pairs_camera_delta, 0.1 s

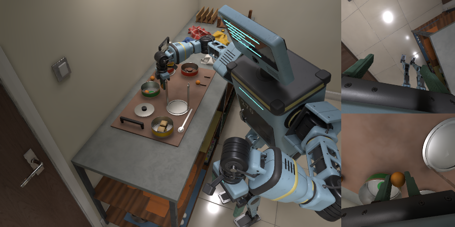R -47 -178 1617, 4 72 69, 46 60 -66, 31. L 170 255 764, 4 72 69, -40 -62 67, 110. Base. Camera 1077, -4 -72 -69

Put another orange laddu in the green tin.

R: position x=-26 y=-25 z=+2 rotation rx=+0.1 ry=+0.5 rz=+0.3 grip=-1 | L: position x=+0 y=+0 z=+0 | base forward=+0 left=+0 turn_left=+0.0
